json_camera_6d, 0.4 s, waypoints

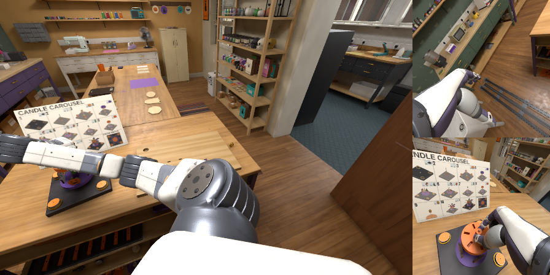R -569 78 647, -36 63 69, 25 -65 72, 3, tips 18 35 125, 16 59 126, 6 46 63, -10 43 56, -22 42 51. L -549 453 -49, 0 80 61, 99 10 -13, 96, tips 15 12 123, 21 -106 124, 4 -106 125, -13 -107 122, -28 -104 102. Base. Head -81 37. Camera 632, 0 -80 -61
{"right": {"position": [-0.569, 0.078, 0.647], "rotation": [-0.897, -0.436, -0.076, 0.254, -0.647, 0.719], "gripper": 0.003, "thumb": [0.018, 0.035, 0.125], "index": [0.016, 0.059, 0.126], "middle": [0.006, 0.046, 0.063], "ring": [-0.010, 0.043, 0.056], "little": [-0.022, 0.042, 0.051]}, "left": {"position": [-0.549, 0.453, -0.049], "rotation": [0.162, -0.598, 0.785, 0.987, 0.098, -0.129], "gripper": 0.096, "thumb": [0.015, 0.012, 0.123], "index": [0.021, -0.106, 0.124], "middle": [0.004, -0.106, 0.125], "ring": [-0.013, -0.107, 0.122], "little": [-0.028, -0.104, 0.102]}, "base": [0.000, 0.000, 0.000], "head": [-1.408, 0.651]}

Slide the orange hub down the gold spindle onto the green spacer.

{"right": {"position": [-0.569, 0.085, 0.652], "rotation": [-0.897, -0.436, -0.076, 0.254, -0.647, 0.719], "gripper": 0.000, "thumb": [0.017, 0.038, 0.124], "index": [0.016, 0.055, 0.125], "middle": [0.006, 0.046, 0.063], "ring": [-0.011, 0.043, 0.056], "little": [-0.022, 0.042, 0.051]}, "left": {"position": [-0.549, 0.453, -0.049], "rotation": [0.162, -0.599, 0.785, 0.987, 0.098, -0.128], "gripper": 0.096, "thumb": [0.015, 0.012, 0.123], "index": [0.021, -0.106, 0.124], "middle": [0.004, -0.106, 0.125], "ring": [-0.013, -0.107, 0.122], "little": [-0.028, -0.104, 0.102]}, "base": [0.000, 0.000, 0.000], "head": [-1.406, 0.652]}
